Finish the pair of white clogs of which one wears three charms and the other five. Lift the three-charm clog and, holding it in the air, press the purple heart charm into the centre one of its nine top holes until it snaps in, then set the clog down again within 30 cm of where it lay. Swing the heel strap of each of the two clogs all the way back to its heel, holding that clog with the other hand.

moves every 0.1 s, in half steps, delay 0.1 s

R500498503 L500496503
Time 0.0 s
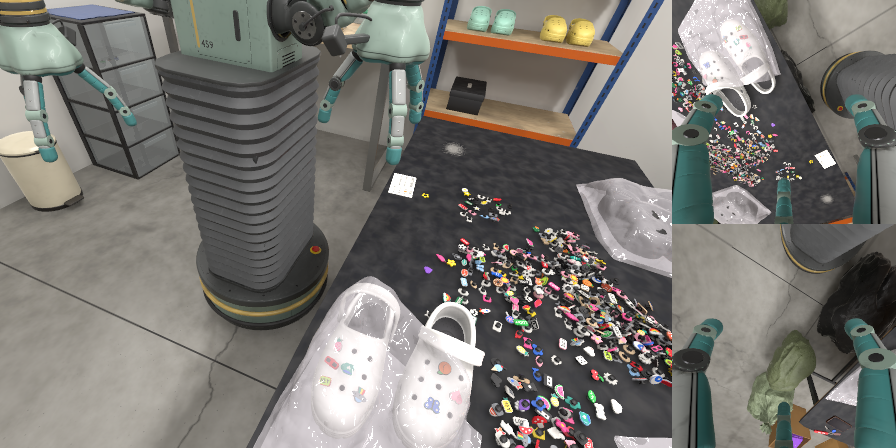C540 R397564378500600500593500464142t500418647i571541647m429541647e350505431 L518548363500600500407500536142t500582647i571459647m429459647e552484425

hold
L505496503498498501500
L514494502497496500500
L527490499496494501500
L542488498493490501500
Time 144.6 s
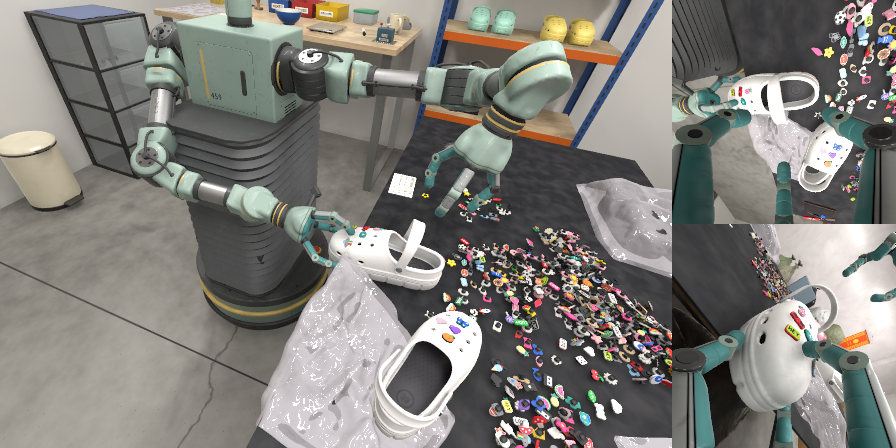C540 R515632394594514468479450416082t500444647i527516647m448530647e393613435 L559587379475597504597525504085t500555646i542476646m459476646e575555443

L479442509503466488500t500495500m504502500e494442505
L473450508502460486500t500495500i496502500m504502500e494446512
L472466510502458483500t500495500i496502500m504502500e494446515
L472494510502456483500t500495500i496502500m504502500e496456521
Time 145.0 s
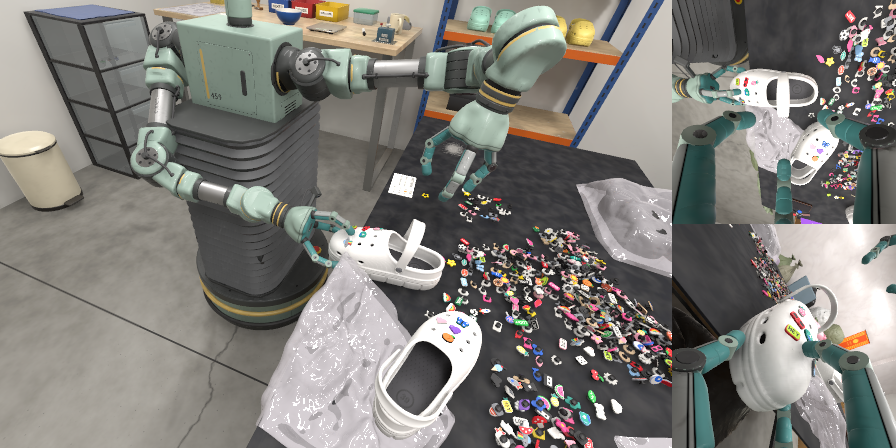C540 R515632394594514468479450416082t500444647i527516647m448530647e393613435 L556579380482598502596517523075t500550646i538478646m463479646e574546444

L473518511502456483500t500495500i496502500m504502500
L473540511502456486500t500495500i496502500m504502500
L473554511503456485500t500495500i496502500m504502500
L473562511502454483500t500495500i496502500m504502500
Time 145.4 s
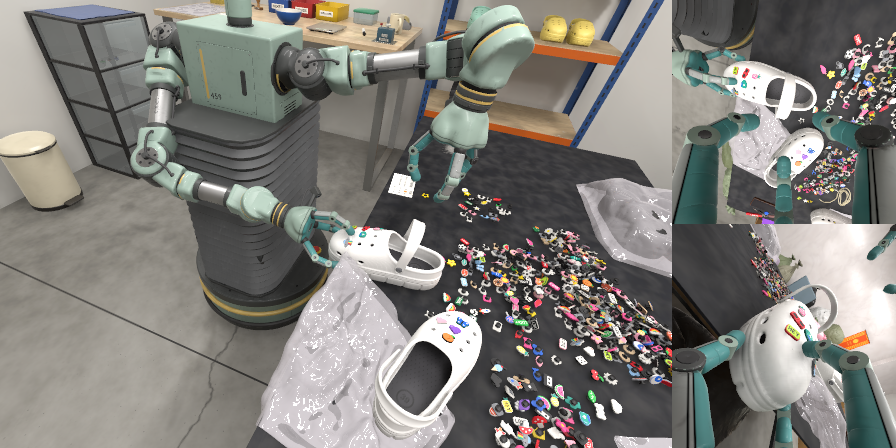C540 R515632394594514468479450416082t500444647i527516647m448530647e393613435 L552582381491600500588508546065t500544646i533480646m467481646e574540448

L475562510502456483500t500495500i496502500m504502500
L482546509501468489500t500495500i497502500m504502500
Lt500495500i497502500m503502500
Lt500495500i497502500m503502500
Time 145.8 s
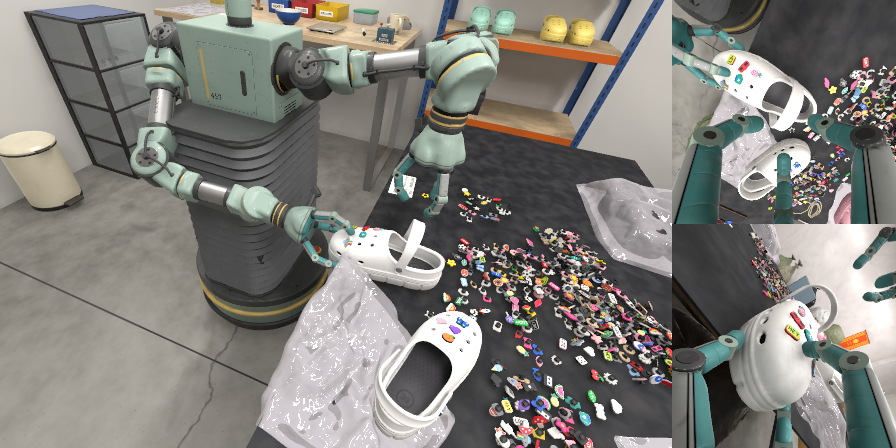C540 R515632394594514468479450416082t500444647i527516647m448530647e393613435 L548592382500600500576500565054t500538646i529483646m471483646e574539448

Lt500495500i497502500m503502500
Lt500496500i497502500m503502500
Lt500496500i497502500m503502500
Lt500496500i497502500m503502500
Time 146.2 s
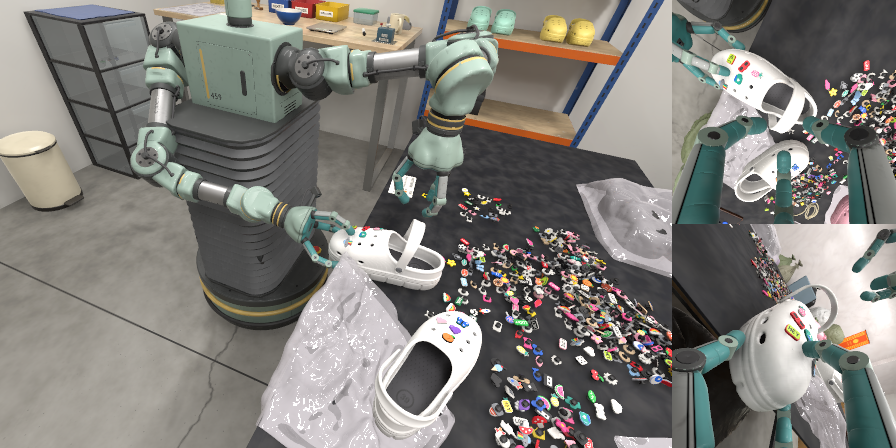C540 R515632394594514468479450416082t500444647i527516647m448530647e393613435 L548593383500600500575500566045t500532646i526485646m475485646e574539448

Lt500496500i497502500m503502500
Lt500489500i491505501m508505501
Lt500490503
Lt500490502i492505501m508504501
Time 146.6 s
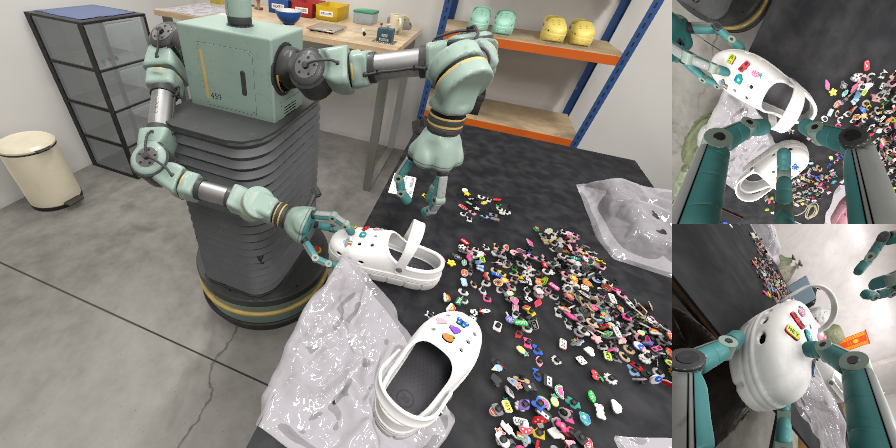C540 R515632394594514468479450416082t500444647i527516647m448530647e393613435 L548592383500600500575500566032t500524647i521488647m480488647e574539448

Lt500487500i492505501m508504501
Lt500488498i491505500m509505500
Li492505499m508505499
hold
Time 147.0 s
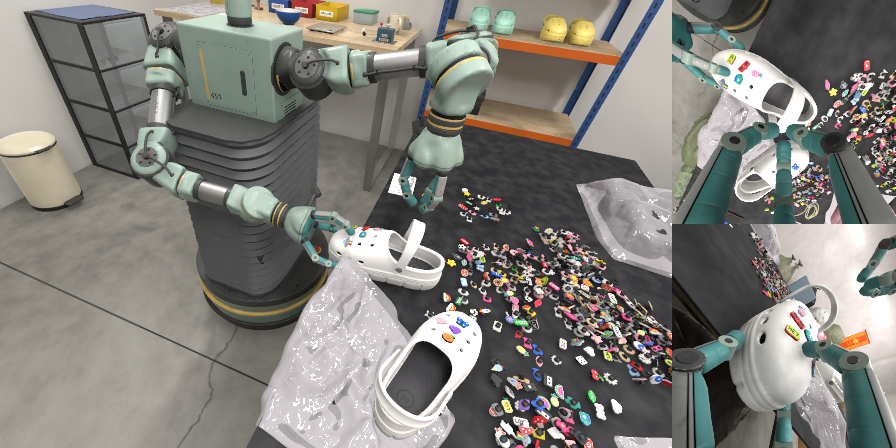C540 R515632394594514468479450416082t500444647i527516647m448530647e393613435 L548592383500600500575500566008t500510647i511493648m489493648e574539448

hold
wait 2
Ri497497500m505498500
Rt500510499m506497500
Rt500511500i498497501
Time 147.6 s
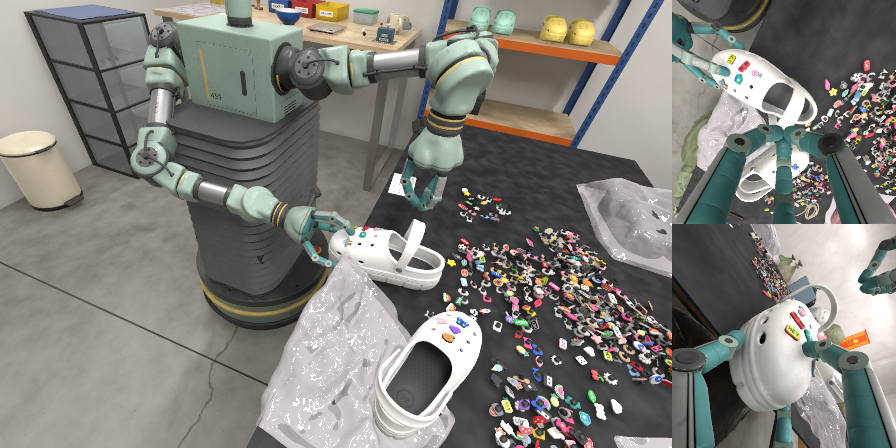C540 R515632394594514468479450416082t500444647i527516647m448531647e393613435 L548592383500600500575500566002t500508647i508496647m492495647e574539448

Ri497496500
Rt500511499m504493500
Rt500511499i498496499
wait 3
L481522508499498498500t500497499i496502498m504502498
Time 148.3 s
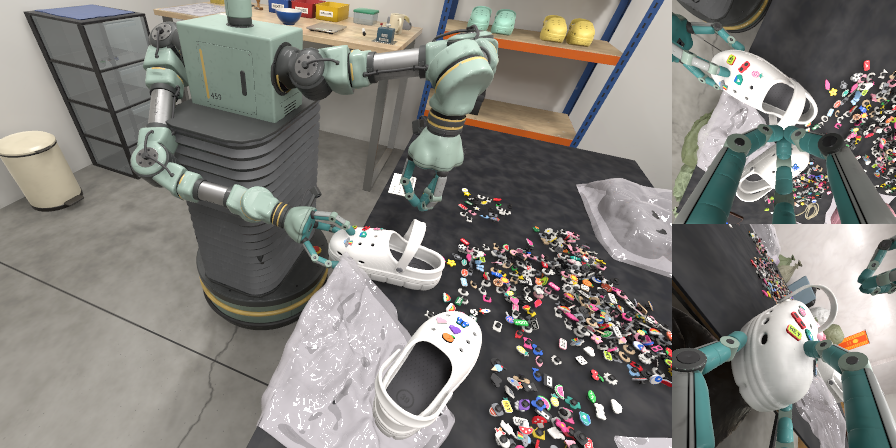C540 R515632394594513468478450416082t500446646i527517648m449532647e393614435 L548592383500600500575500566002t500508647i508496647m492495647e574539448

L466546512499496498500t500488493i485509490m515509490
L462562513500496500500t500479487i474515479m526515479
L470562511t500484490i480512485m520512485
L483556508500498500500t500491496i488507493m512507493
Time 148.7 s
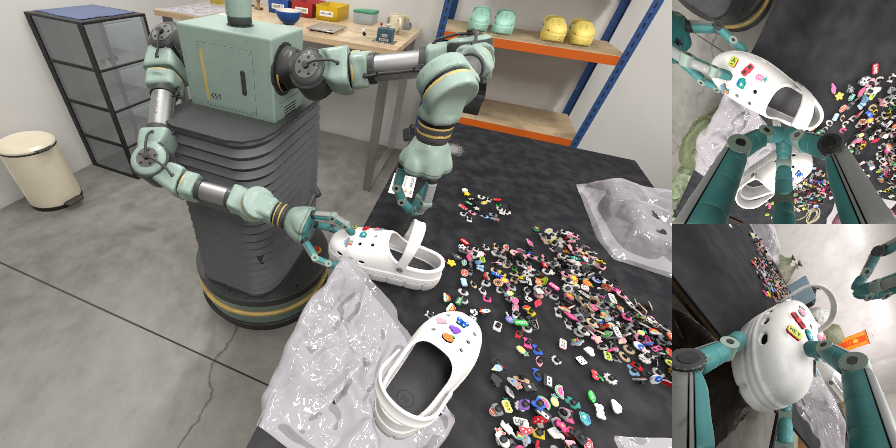C540 R515632394594513468478450416082t500446646i527517648m449532647e393614435 L544598384500600500574500567000t500506646i506497646m494497646e574541447

L495548504t500499499i497501498m503501498e503522495
L512532499t500499499i497501499m502501499e504520499
L527516492i497501498
L541506488
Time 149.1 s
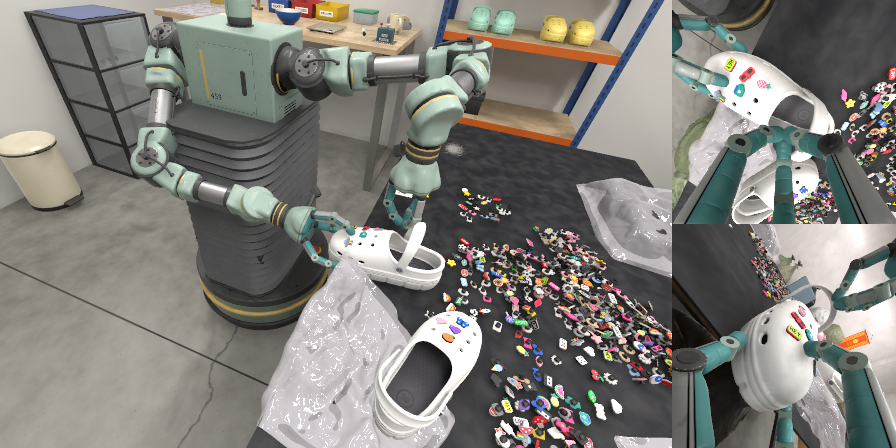C540 R515632394594513468479450416082t500446646i527517648m449532647e393614435 L543607384500600500574500568000t500507646i507496646m494496646e575544447

L550502486
L557504485
L557506485
L556510484m504502498
